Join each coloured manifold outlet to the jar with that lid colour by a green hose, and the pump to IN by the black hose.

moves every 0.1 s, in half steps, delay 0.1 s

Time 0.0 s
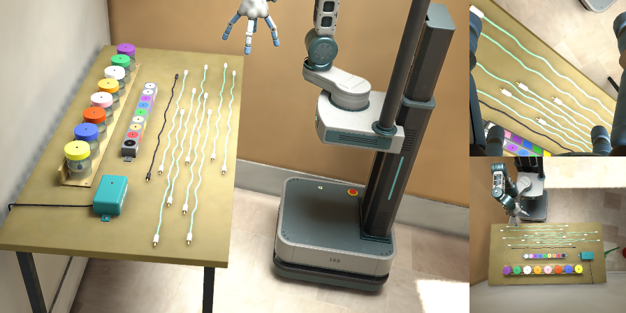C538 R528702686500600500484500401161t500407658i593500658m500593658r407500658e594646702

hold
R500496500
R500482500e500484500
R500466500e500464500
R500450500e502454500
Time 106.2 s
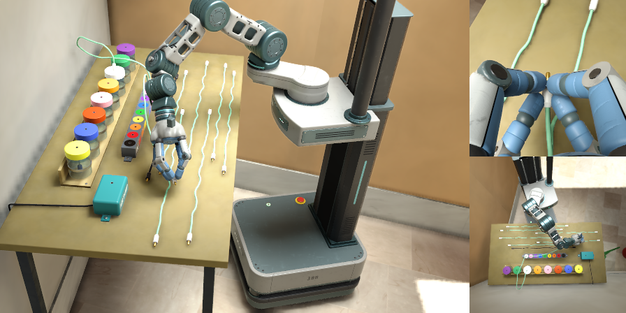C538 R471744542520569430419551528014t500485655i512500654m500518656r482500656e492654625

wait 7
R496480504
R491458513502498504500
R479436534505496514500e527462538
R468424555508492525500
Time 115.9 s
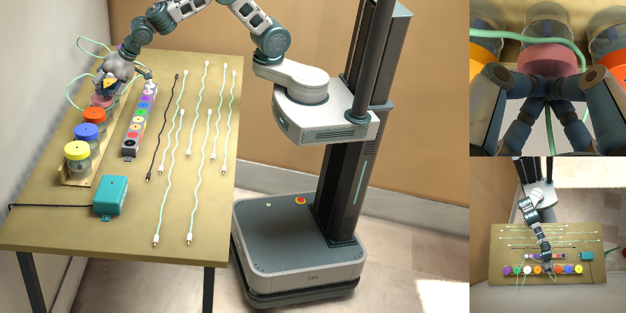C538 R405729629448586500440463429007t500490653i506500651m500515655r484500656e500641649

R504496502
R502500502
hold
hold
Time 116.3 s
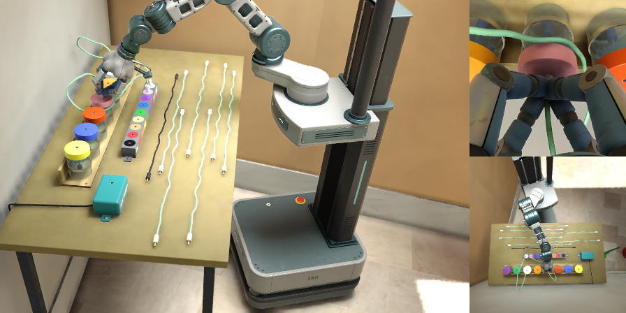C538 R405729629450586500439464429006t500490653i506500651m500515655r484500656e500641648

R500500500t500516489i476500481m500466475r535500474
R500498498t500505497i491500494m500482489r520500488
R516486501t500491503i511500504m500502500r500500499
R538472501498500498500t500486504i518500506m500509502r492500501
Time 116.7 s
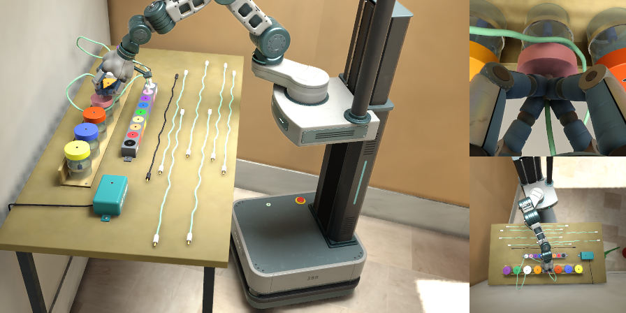C538 R405729629450586500439465429008t500489653i507500652m500516655r483500656e500641648

R574460500488508495500t500488504m500510503r490500502e561464533
R600456498475518492500m500508502r492500502
R616466497463528487500m500503501r497500501
R618478493452534480500
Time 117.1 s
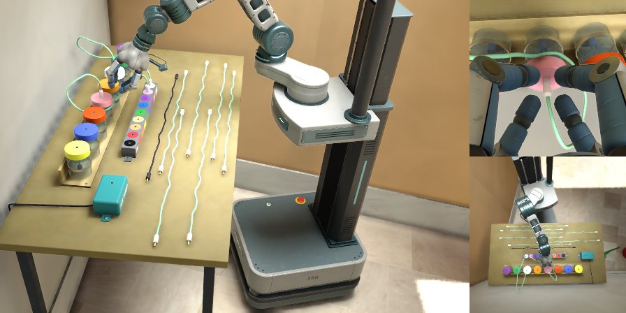C538 R421721629452588494432459439030t500476657i524500657m500525658r475500657e511634654

R614488491450538476500
R606492494450538472500
R600498490451538470500
R595504488451538468500
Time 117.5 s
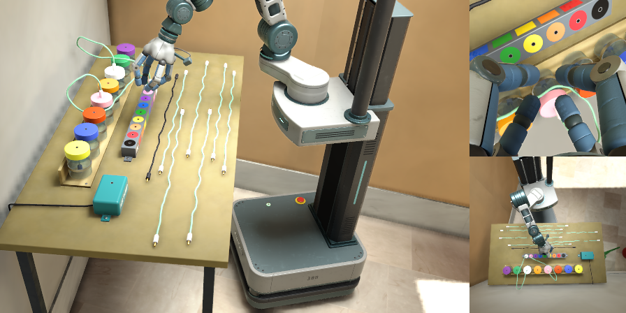C538 R444718626462589474414456475031t500475657i524500657m500525658r475500658e527627665

R591508485453538466500
R589512483455538461500
R585520479457536459500
R582528475457536459500
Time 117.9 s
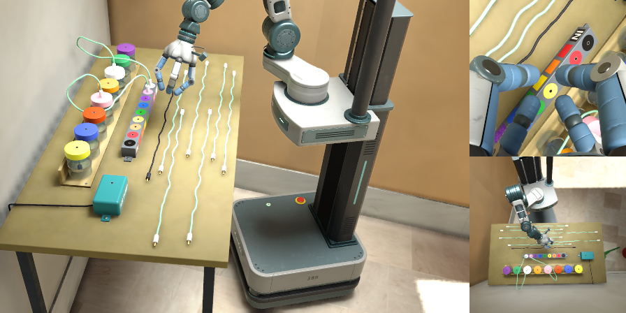C538 R463720622473585455404476512031t500475657i524500657m500525658r475500658e536625671

R582534469458534457500
R581538463460534455500
R583540461462532451500e469518508
R587542459464530451500e465528509
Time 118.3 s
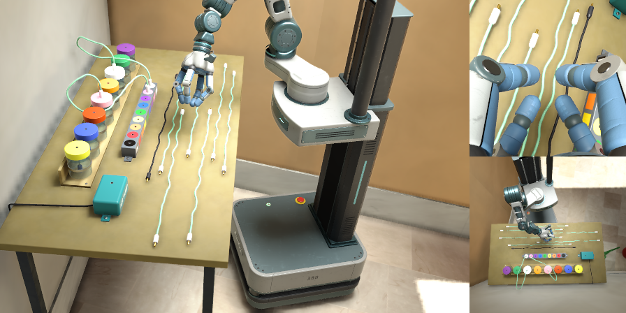C538 R481727615484576437408512538031t500475657i524500657m500525658r475500658e535626674

R591552455466528453500e454544502
R584562449470524454500e443558490
R557564453477516466500e436564483
R527556466486510479500
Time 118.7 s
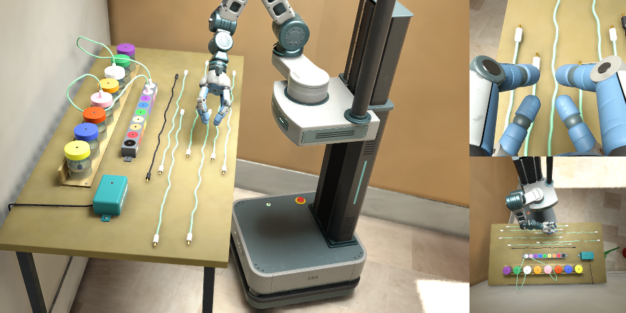C538 R498738605494563423427550547031t500475657i524500657m500525658r475500658e526634674

R509536483493504491500
R504514494
R500502500500500500500
hold
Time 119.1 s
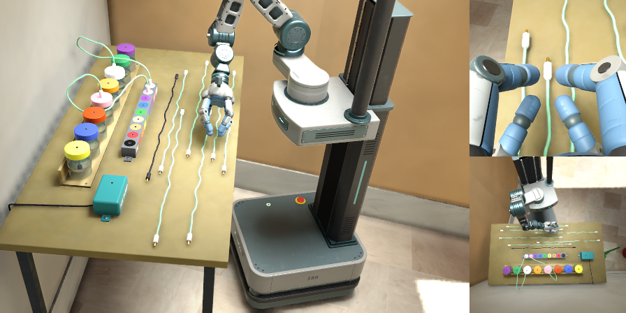C538 R500744601495560420432556546031t500475657i524500657m500525658r475500658e517642671

hold
R500512478
R498524454
R495536438
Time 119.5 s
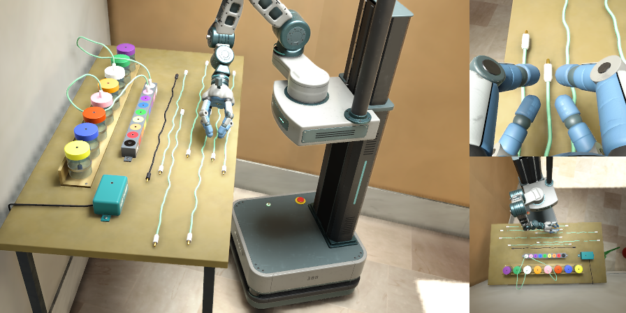C538 R500745599495560420432556547031t500475657i524500657m500525658r475500658e517642670

R495540440
R499540458500502500500
R500536476
R499526492
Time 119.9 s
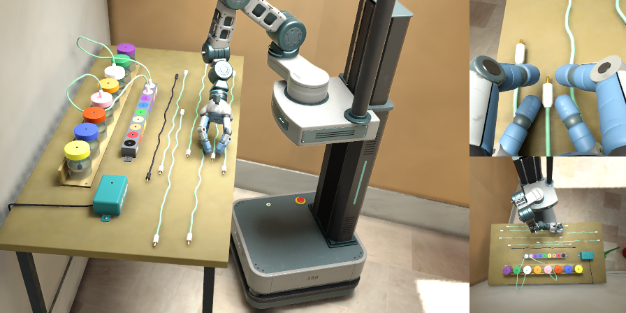C538 R499754588495560420432556547031t500475657i524500657m500525658r475500658e509649659

R500516498
R500512500
Rm500503501
Rm500505501r496500502
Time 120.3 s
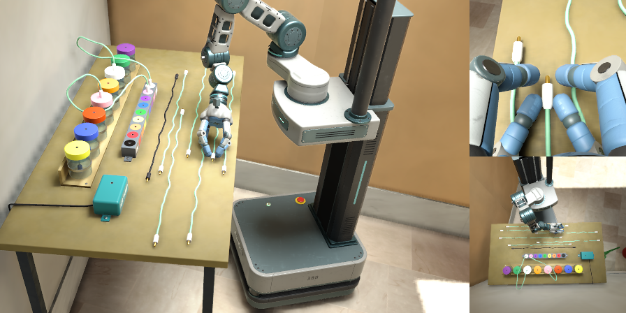C538 R499756587495560420432556547027t500475657i524500657m500521656r479500656e507652657

Rm500506502r495500502
Rr494500502
Rm500507503r493500503
Rt500506500i495500500m500506502r494500502
R500510502t500503499i498500499m500503501r498500501
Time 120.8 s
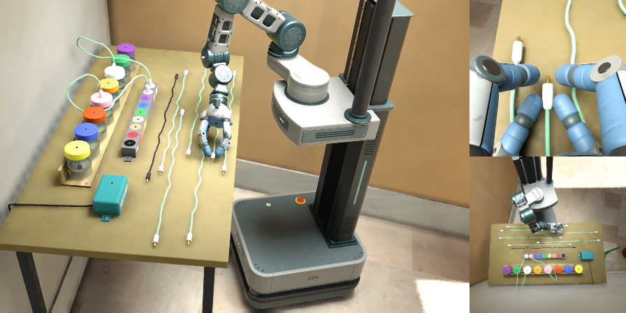C538 R499756587495560420432556547027t500475658i524500657m500521656r479500656e507652657

R500514502t500504498i494500497m500497499r503500499
Rt500505497i491500496m500492498r508500498
hold
R500506500t500503499
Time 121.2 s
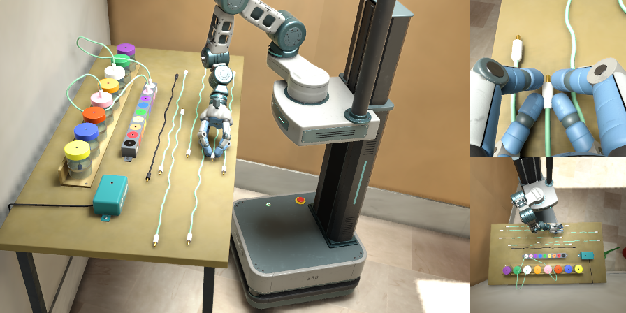C538 R499756587495560420432556547017t500482655i516500654m500518655r482500655e507652657

R500498500
R500484500i499500500
R500468500r506500497
R494446504t500501500m500493497
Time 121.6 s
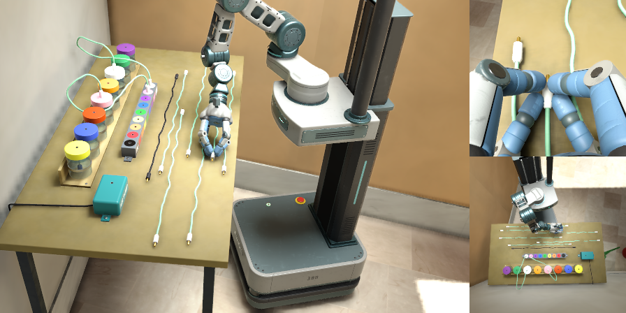C538 R499754587495561421432556547016t500484655i513500653m500519656r481500656e508651657

R489434507r507500497
R490452505i499500500
hold
hold
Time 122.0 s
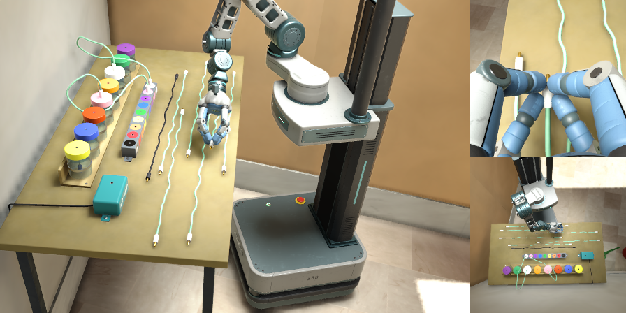C538 R497744588495560421432556547015t500485655i513500653m500519656r482500656e514642660

hold
hold
hold
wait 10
R494478502e523484512
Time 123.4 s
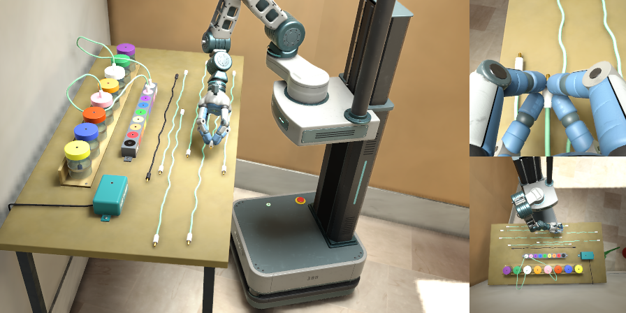C538 R497744588495560420432556547015t500485655i512500653m500519656r482500656e514642660

R487456507502498506500
R466448523514490525500
R445456536523482542500
R435470541530476550500
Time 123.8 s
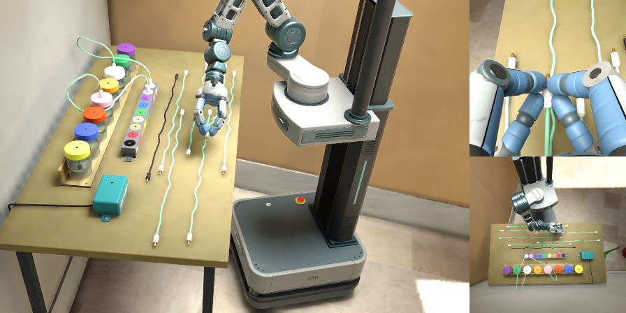C538 R492736591491564424424545547015t500485655i512500653m500519656r482500656e521636664

R439482541534474551500
R445490538536472551500
R451494536536472551500
R453496536538470549500
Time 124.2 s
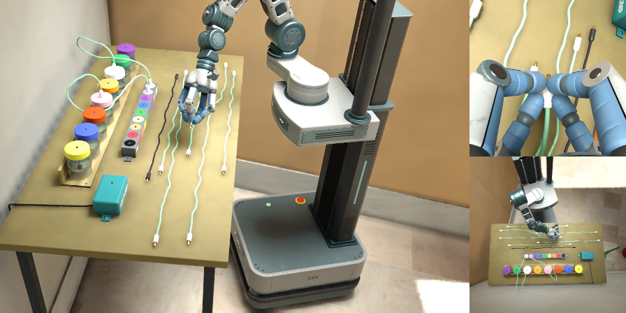C538 R480733600479576438407503536015t500485655i512500653m500519656r482500656e530630667

R455498534540470547500
R454498532543468543500
R456498532545468541500
R454498530545468541500
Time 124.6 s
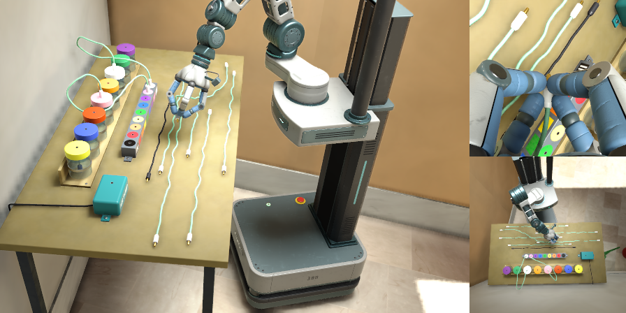C538 R470732608465582455407466510015t500485655i512500653m500519656r482500656e534628666

R452502530545468539500
R450504530549468534500
R448506528551468532500
R444508525553468532500
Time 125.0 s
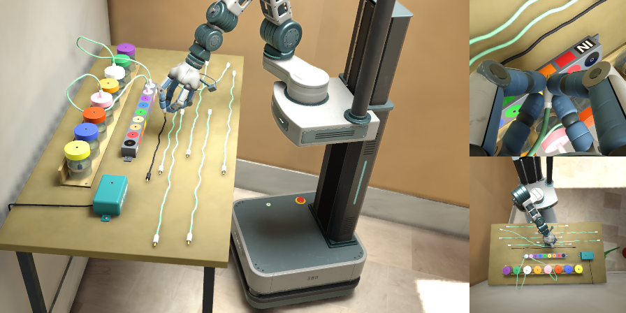C538 R460733615452584473420446473015t500485655i512500653m500519656r482500656e534627662

R438512525553468530500
R428518524554470526500
R425528522550472524500e448536448
R439536515535480515500
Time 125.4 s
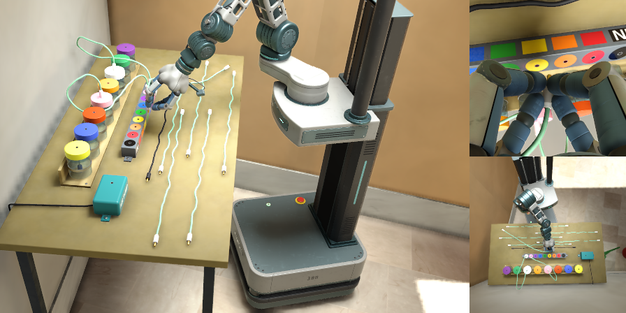C538 R446735621440580492441449437015t500485655i512500653m500519656r482500656e527630654

R463538509519492509500
R482526503506498504500
hold
hold
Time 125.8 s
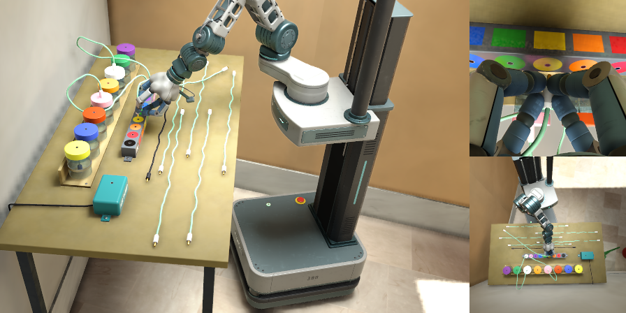C538 R438741623436577498449455427015t500485655i512500653m500519656r482500656e519636647

hold
hold
hold
R500508500506500500500
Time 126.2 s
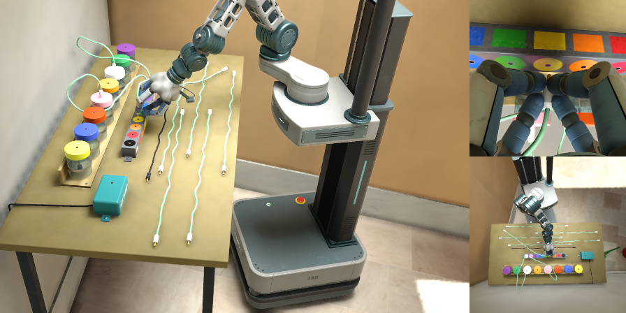C538 R438741623436577498448455427015t500485655i512500653m500519656r482500656e519636647

R500516500510500497500
R500516498508500497500
R500512500
R500510502
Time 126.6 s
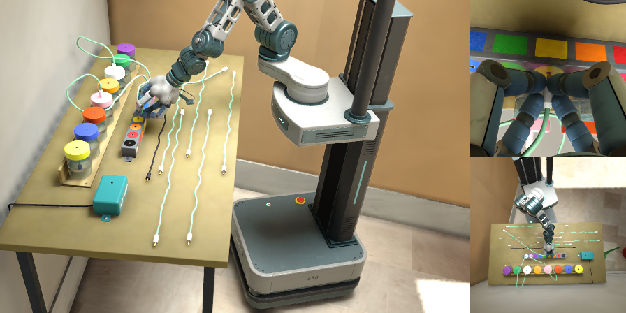C538 R439744623437578501448459425015t500485655i512500653m500519656r482500656e517637645

R500510500
hold
R500504500
hold
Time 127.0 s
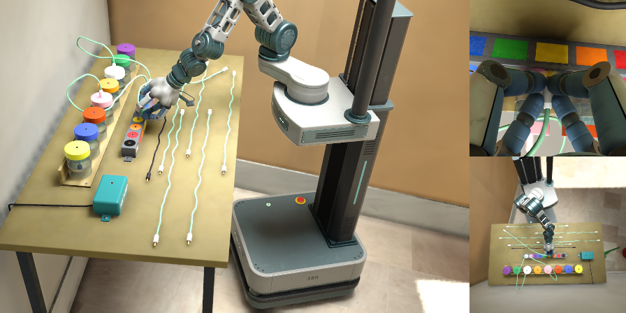C538 R439745623437577501448459425015t500485655i512500653m500519656r482500656e517638644

R500504500
hold
hold
hold
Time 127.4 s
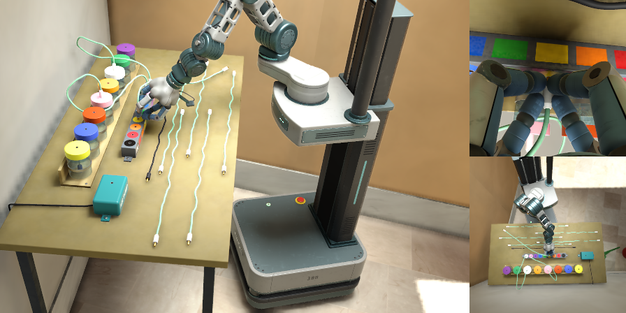C538 R438745623437577501448459425015t500485655i512500653m500519656r482500656e516638644

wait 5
R500508500
R500512500t500504498i495500497m500488494r512500494
R500516500t500507497i491500495m500483492r516500492
R500514500i491500495r514500493
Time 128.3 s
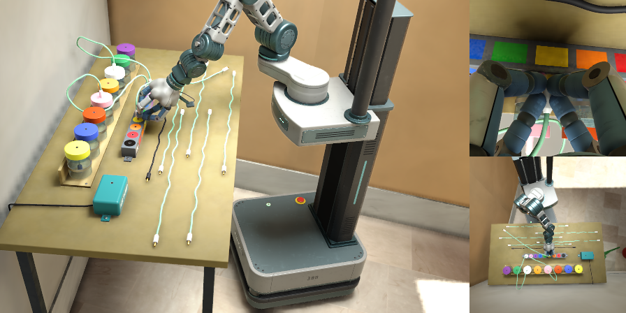C538 R439747623437578501448459425008t500487654i510500652m500513653r487500653e516639643

R500508500i492500496
Rm500490495
Rt500504499i492500496
hold
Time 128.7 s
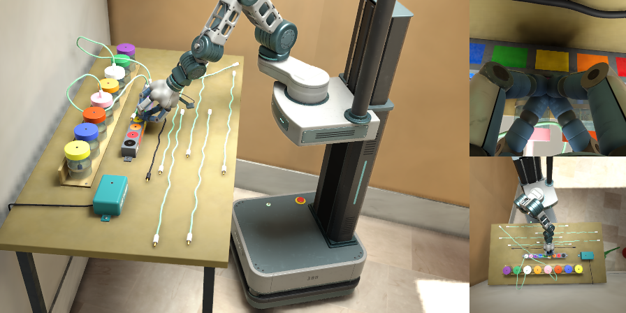C538 R439748623437577501448459425004t500489653i509500652m500511653r490500652e515640643

Rt500503498r509500495
Rt500503498m500490494
hold
R496500498500500494500t500501499i495500496m500492495r507500496
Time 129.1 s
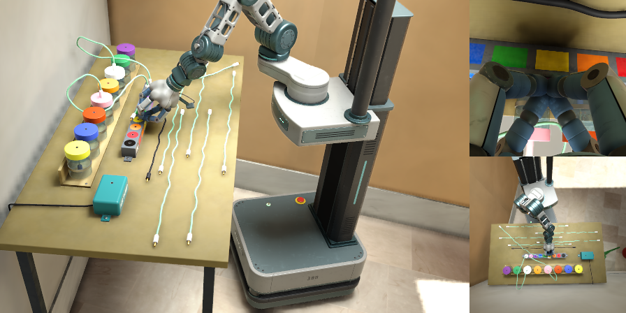C538 R438748623437577501448459425004t500489653i509500652m500511653r490500652e515640643

R492490497497500486500t500495502i503500501m500501500r498500501
R488482499494502480500t500488504i513500504m500511503r488500504
R488478501494502478500t500487504i516500505m500514504r485500505
R490482501495500482500
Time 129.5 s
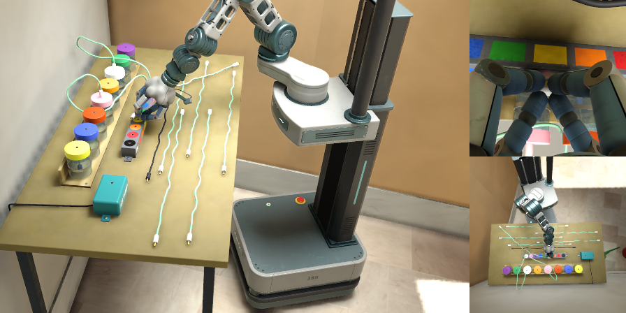C538 R437746623445583500443463427018t500480656i516500654m500517655r484500655e515638645

Rt500496501
Ri502500501m500502501
Rt500501500
hold
R500496500i499500500m500499500r501500500
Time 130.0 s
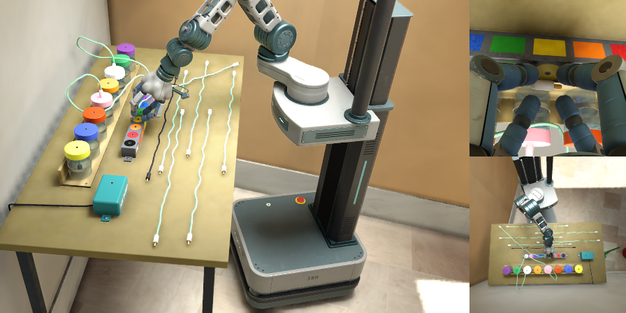C538 R436744623450586498442465427032t500475657i526500657m500526658r475500658e514637648

R504480500
R506462500498502498500
R504456500492508497500
R502462502481516493500
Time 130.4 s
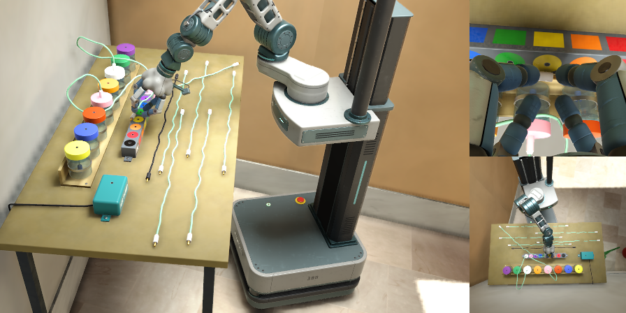C538 R437739623450587498440464428031t500475657i525500657m500525658r476500658e516635649

R500474504469526488500
R500480506459536483500
R498484506456540481500
R498486506456540479500
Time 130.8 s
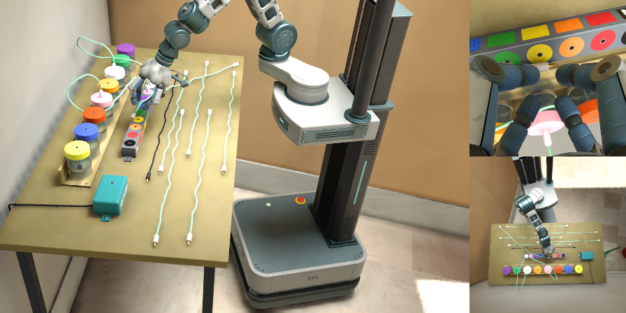C538 R437733623456589487424456452031t500475657i525500657m500525658r476500658e518633655

R497488508456540477500
R495490510458540475500
R495494512460540473500
R493496511460538471500
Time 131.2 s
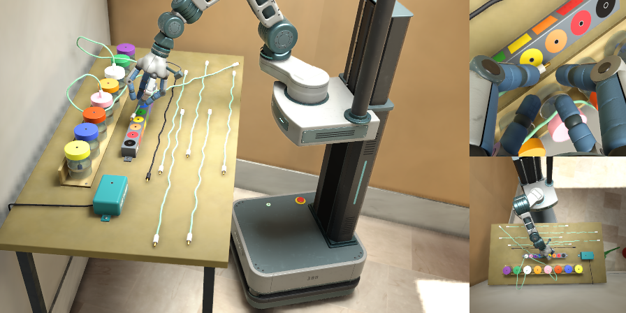C538 R437731625465589471409460490031t500475657i525500657m500525658r476500658e517633662

R493498511461538469500
R493500513461538467500
R493500511463538465500e469528535
R493500513465538465500
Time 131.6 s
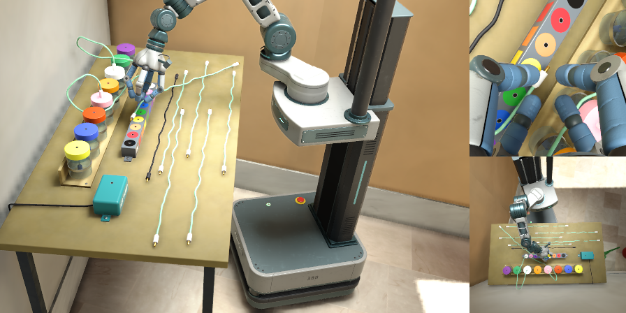C538 R436731626474586455404484525030t500475657i525500657m500525658r476500658e511636669

R491502513467538462500
R491502513467536460500
R491504511469534458500
R491506513468534456500
